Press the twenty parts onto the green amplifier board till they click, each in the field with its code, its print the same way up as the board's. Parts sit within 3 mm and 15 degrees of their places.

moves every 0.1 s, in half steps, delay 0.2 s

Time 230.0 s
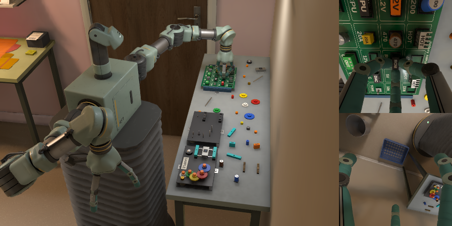C536 R449712449500600500538500592142t500418647i571541647m429541647e389689440 L565783719498600497594503533013t500515646i514493646m488493646e498714705

hold
hold
Lt500495498i494503497m503503498
Lt500496498i495502497m503502498
Lt500499499i498501499m501501499
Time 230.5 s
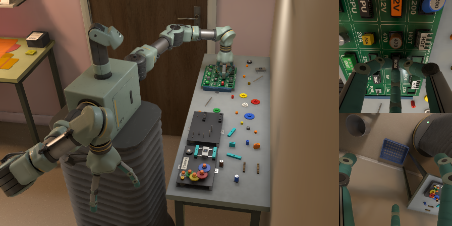C536 R449712449500600500538500592142t500418647i571541647m429541647e389689440 L565783719498600498594502533013t500515646i514493646m489494646e498714705

Lt500501500i501500500m499499500
Lt500502500i502499500m498499500
L498496500t500503500i503499500m497498500
Li502499500
hold
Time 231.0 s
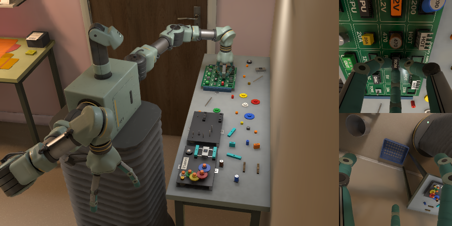C536 R449712449500600500538500592142t500418647i571541647m429541647e389689440 L565783719498600498594503533015t500516646i515492646m488493646e498714705

L498490500i500499500m498499500
L496482500m499499501
L496478500t500497499i496502498m503502499
L498478500t500497501i498501501m501501501
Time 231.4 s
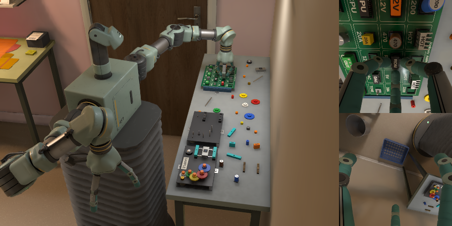C536 R449712449500600500538500592142t500418647i571541647m429541647e389689440 L565783719498600498594503533020t500519646i516491646m485492646e498714705

L498482502t500496501i497501501m503502501
L500486502502500498500t500496501i498501501m503501501
L498488504t500495500i496502500m504502500
L498490504502500498500t500494500i495503500m505503500
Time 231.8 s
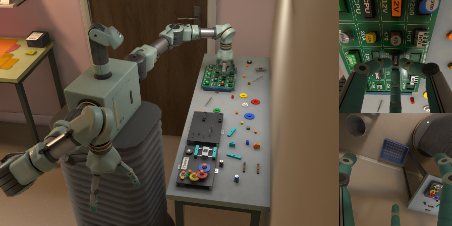C536 R449712449500600500538500592142t500418647i571541647m429541647e389689440 L565780720498600498594502533014t500515647i514492647m487493647e498714705

L498494506502500498500t500494500m505503500
Lt500494500i495503500m505503500
L498500506502500498500t500495500i495503500m505503500
L498502504502500498500i495503499
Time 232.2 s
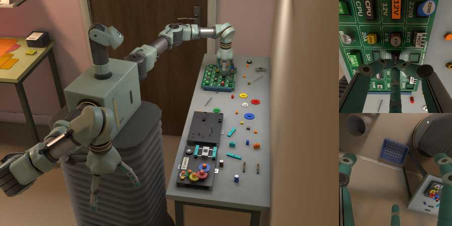C536 R449712449500600500538500592142t500418647i571541647m429541647e389689440 L565779720499600499594501533003t500508647i509495647m492495647e497714706

L498506504t500495498i496502498m505503497
L498508502t500494497i494503497m507504496
L498512500
L498516500t500494497i494504496m507505496
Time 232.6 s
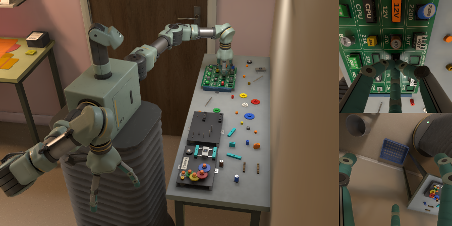C536 R449712449500600500538500592142t500418647i571541647m429541647e389689440 L565780721500600500594500533000t500507648i507496648m494496648e497714706

L498520500t500493496i492505495m508506495
L498528500t500492496i491505495m509506495
L498532502
L498536502
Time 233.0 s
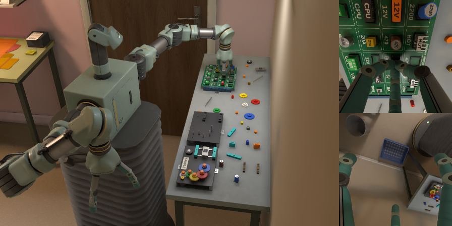C536 R448712448500600500538500592142t500418647i571541647m429541647e389689440 L565781721501600500594499533000t500506647i507496647m495496647e497714706

Lm509506495
hold
hold
L500514502
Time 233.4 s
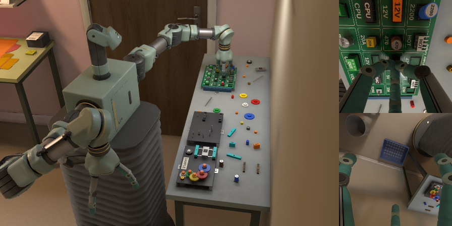C536 R448712448500600500538500592142t500418647i571541647m429541647e389689440 L565781721502600500594498534000t500506647i507496647m495496647e497714706

L500492500
L498468498500496504500t500498498i496502497m504503497
L499444490500492502500t500508499i505497499m494498499
L493438453500482500500t500514499i510494499m488494499
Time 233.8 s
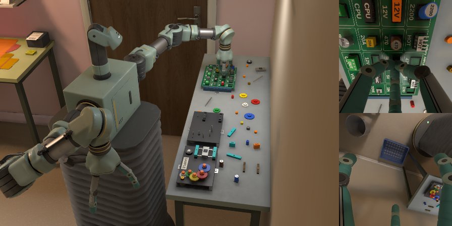C536 R449712449500600500538500592142t500418647i571541647m429541647e389688440 L565781721500600500594500533000t500506647i507496647m494495647e498714706

L491450411500474498500t500513500i511494500m488494500
L492470375500468500500
L493486359500466500500i504498501
L493494355500464500500
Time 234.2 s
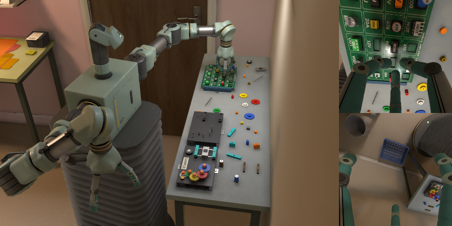C536 R449712449500600500538500592142t500418647i571541647m429541647e389689440 L565773713500600500590499543021t500519646i516491646m484491646e495713707

L493498351498464500500
L493498353498462500500
L493498351498462500500
L493498351498462500500
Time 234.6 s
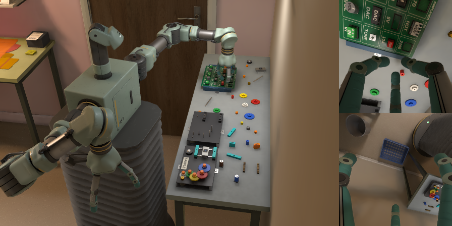C536 R449712449500600500538500592142t500418647i571541647m429541647e389689440 L564772689500600501580499560026t500521647i518490647m482490647e495713707

L491498353498464500500
Re502498500 L491498353498464500500e563498460
L493498353498464500500
L493498353498462500500
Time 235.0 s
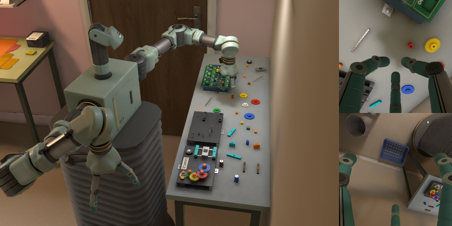C536 R449712449500600500538500592142t500418647i571541647m429541647e389689440 L563772665500600501566499575026t500521647i518490647m482490647e502714703

L493498353498462500500
L491498353500462502500
L493498353500464500500
L493498353500464500500
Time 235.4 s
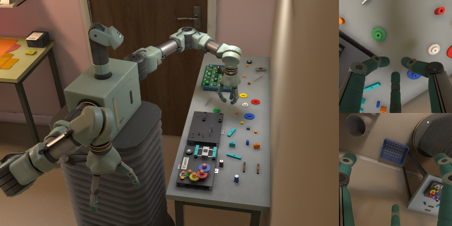C536 R449712449500600500538500592142t500418647i571541647m429541647e389688440 L563772641500600500549499587026t500521647i518490647m482490647e514713695

L493498355498464500500
L493498355498464500500
L493498355498464500500
L493498355498464500500
